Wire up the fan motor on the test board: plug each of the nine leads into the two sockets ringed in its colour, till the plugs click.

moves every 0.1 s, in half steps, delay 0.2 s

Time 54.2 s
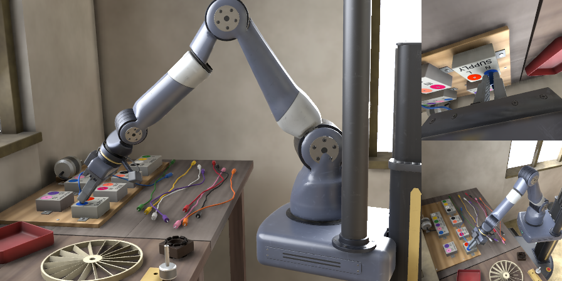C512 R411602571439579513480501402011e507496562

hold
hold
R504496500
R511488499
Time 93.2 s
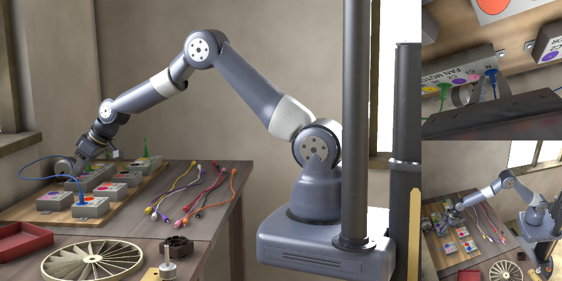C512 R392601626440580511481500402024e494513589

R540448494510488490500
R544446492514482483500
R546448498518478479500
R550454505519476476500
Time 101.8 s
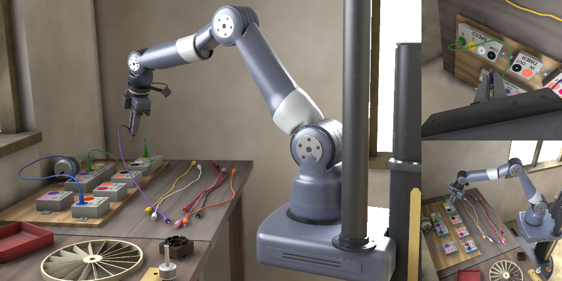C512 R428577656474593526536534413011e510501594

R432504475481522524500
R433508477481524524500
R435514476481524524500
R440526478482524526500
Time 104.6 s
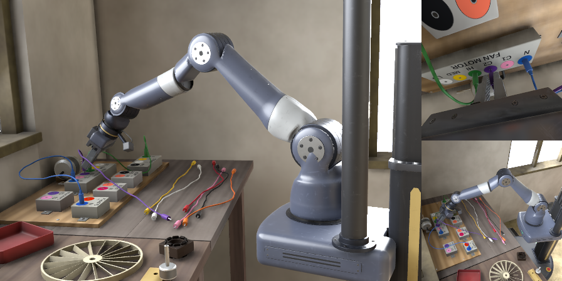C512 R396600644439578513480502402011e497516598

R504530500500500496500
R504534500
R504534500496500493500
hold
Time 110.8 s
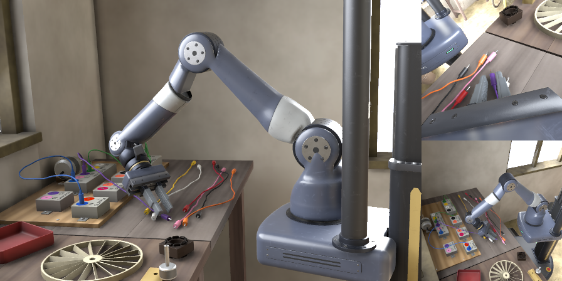C512 R464612567548562438421500439021e491515584

hold
hold
R502500499500502500480
hold
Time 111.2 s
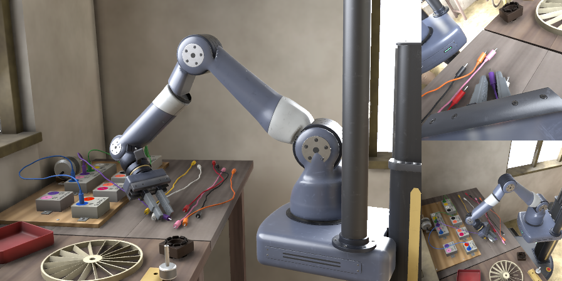C512 R464614567548562438421500439021e490516585

R503498501
hold
hold
hold
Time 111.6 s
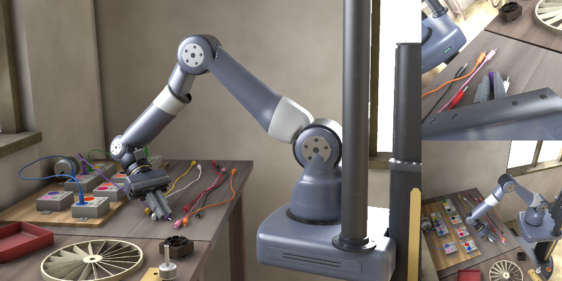C512 R464614567548561437420500439011e490516585

R500490500501498502500
R500478500502498504500
R498460501505496509500
R495442503509494516500
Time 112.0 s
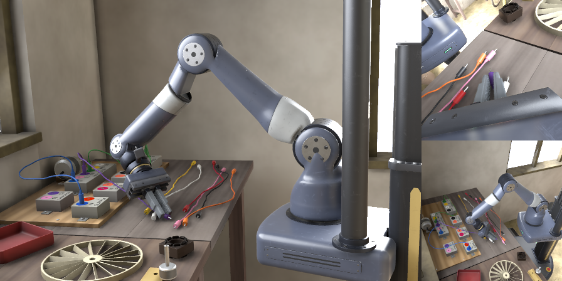C512 R464613567548562438421500439011e490516584

R489430506514492522500
R484424509517488527500
R474422512518486529500
R466426514518488529500
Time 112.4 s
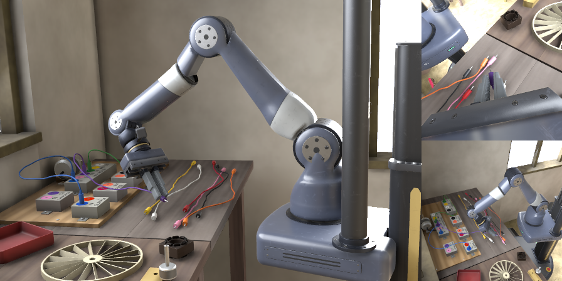C512 R462600567542573446425495435011e498506580

R455436518518488529500
R446446522519488531500
R436458525519488531500
R430466527519488531500
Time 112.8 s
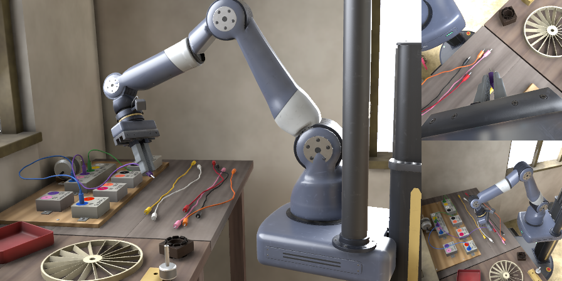C512 R451584571526589462435488425011e510495574

R427476528518488529500
R423480530519488531500
R423484530519488531500
R425488529519488531500
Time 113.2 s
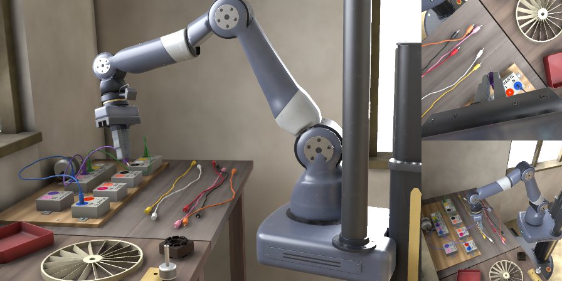C512 R437578577510596475444485419011e509495572

R423492530519488531500
R420494532519488531500
R421496531519488531500
R420498530519486531500
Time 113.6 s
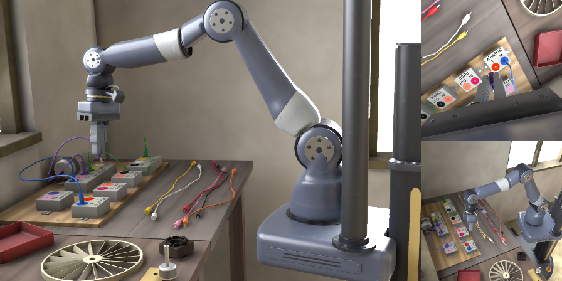C512 R417576584487599491457486411011e505498572

R422504529519486531500
R423512530519488531500
R431524528519488531500
R438538524519488531500
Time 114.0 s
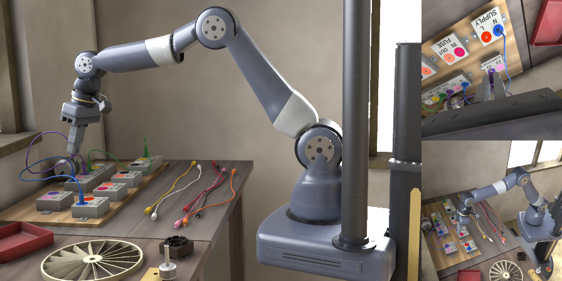C512 R401576590468595501467490406011e502501572

R451554520519488531500
R466562514515488528500
R481560508512492523500
R494552506509496516500
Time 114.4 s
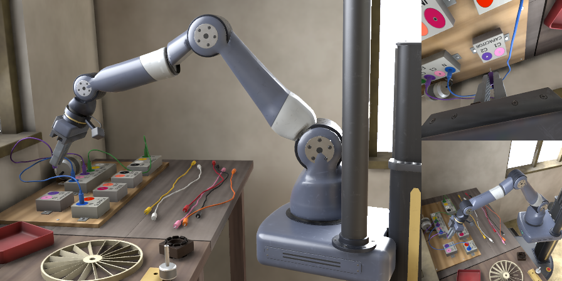C512 R388586594447584510478497403011e497505573

R499536503
R501518502501498502500
R503508501
hold
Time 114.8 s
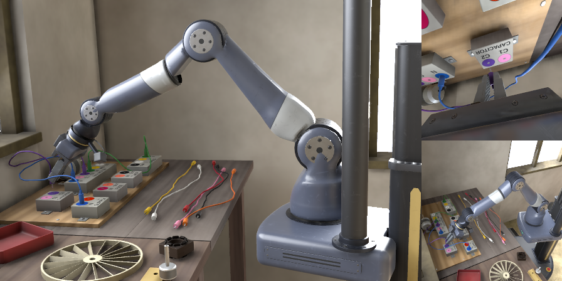C512 R386596595439578512481500402011e494508574

hold
R503500501
R503504501
R503510501
R503514501
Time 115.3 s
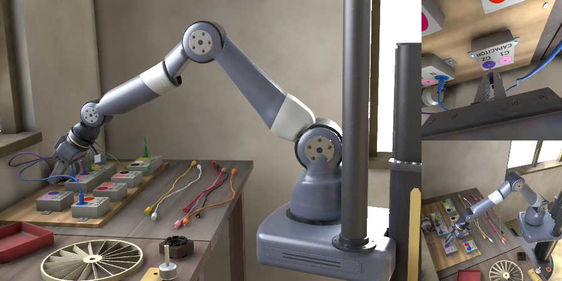C512 R386597595439578512481500402011e493509574

R503518501
R503520501
R504526500499500498500
R504532500499500494500
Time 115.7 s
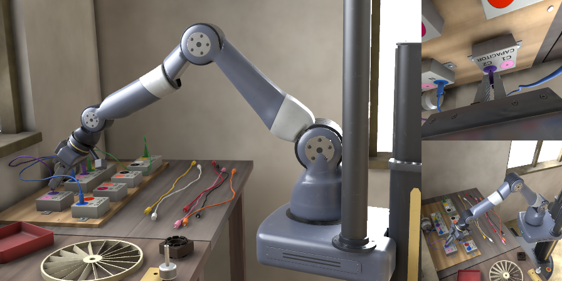C512 R386600596438578512481500402011e492510574

R504534500
R504538500498500492500
R504534500
R504528500
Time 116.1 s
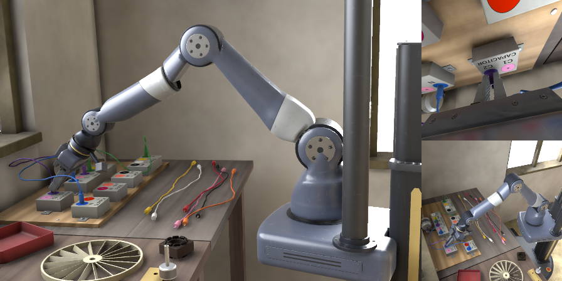C512 R386602596438578512481501402011e492511574

R504518500499500494500
R504506500500500496500
R503498501499500498500
R503494501
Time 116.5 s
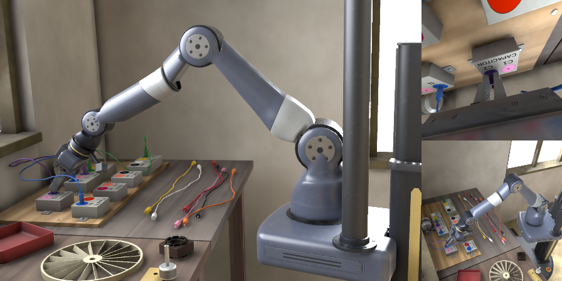C512 R386602596439578512481500402011e492511574

R503496501
R503498501
R503500501
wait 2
R503500501502500499514
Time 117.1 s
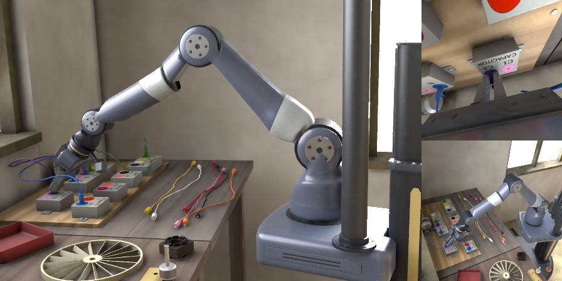C512 R386602596439578511482500402011e492511574

hold
hold
hold
R506492499
R512486498
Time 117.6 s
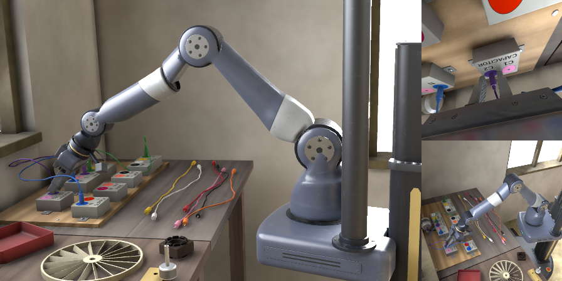C512 R386603596439579512482501402025e492511574

R520476496497502499500
R528464494494506497500
R533456494487510493500
R533456494482516487500
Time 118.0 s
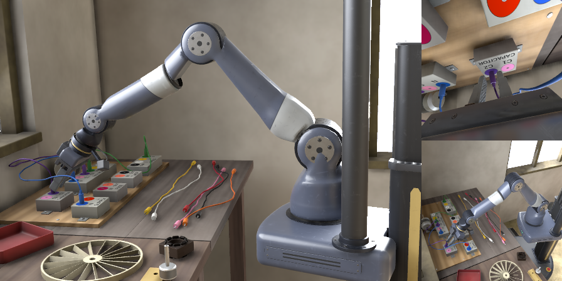C512 R389599595440579512480500402025e495507574

R533458494478520485500
R531460494475520484500
R533462494475522484500
R536468494475522484500
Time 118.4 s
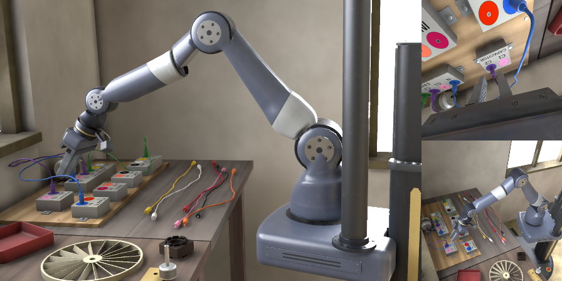C512 R396590593449586507468488406025e500502573

R540472494475522484500
R542476498474520482500
R544482497475520484500
R545488496475520484500
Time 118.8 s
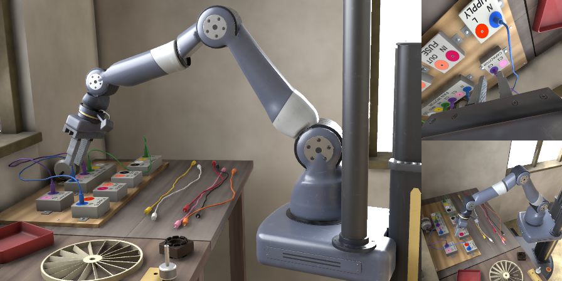C512 R403583592461592497451476416025e504499575

R548492497474522482500
R549496498474522482500
R547498499475520484500
R546498498475520484500
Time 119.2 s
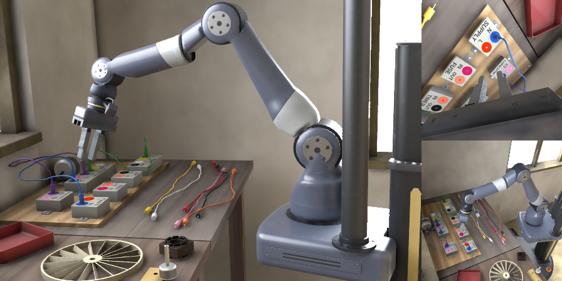C512 R412581591470595486437470429025e506498576

R546500498475522484500
R546504498475520484500
R546506498475520484500
R545510498475522484500
